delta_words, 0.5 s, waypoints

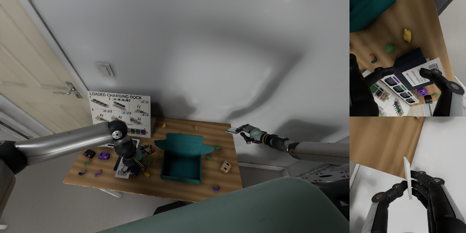R 433 715 463, -41 59 70, -28 -81 52, 0, tips 0 -7 142, 23 11 146, 0 11 146, -23 10 147. L -208 694 247, -5 100 8, -66 3 -75, 47, tips 0 33 129, 23 -103 129, 0 -32 130, -23 -103 129. Base. Head -14 50. Camera 1607, 0 77 64, 100 0 0

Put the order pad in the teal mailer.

R up 42 tipaway 0 close 1t500513494i500486493m500488494r500486494 L up 41 tipaway 0 open 1t500500500i500500501m500500501r500500501 B500500500 E501499
